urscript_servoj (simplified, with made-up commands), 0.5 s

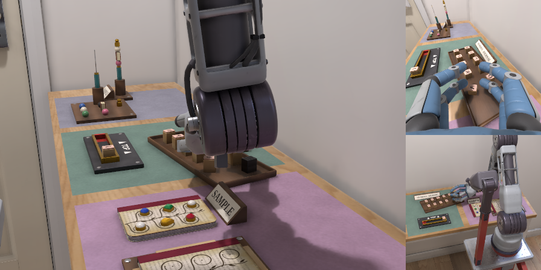R joints 4 35 138 97 67 -81, 726 198 64, 22 90 -38, 97 -25 -2, 22, tips 18 -20 146, 18 18 146, -18 20 146, -18 -19 146. Torso joints 321. Camera 488 -463 288, 31 90 -30, 95 -33 -1
servoj([0.0782, 0.6100, 2.4081, 1.6856, 1.1690, -1.4206])
rq_move(211)
set_thumb([0.018, -0.020, 0.146])
set_index([0.018, 0.018, 0.146])
set_middle([-0.018, 0.020, 0.146])
set_ring([-0.018, -0.019, 0.146])
set_torso([0.321])

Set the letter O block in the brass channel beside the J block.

servoj([-0.1141, 0.3975, 2.2699, 1.2827, 0.6618, -0.7573])
rq_move(203)
set_index([0.018, 0.021, 0.147])
set_middle([-0.018, 0.021, 0.147])
set_ring([-0.018, -0.021, 0.147])
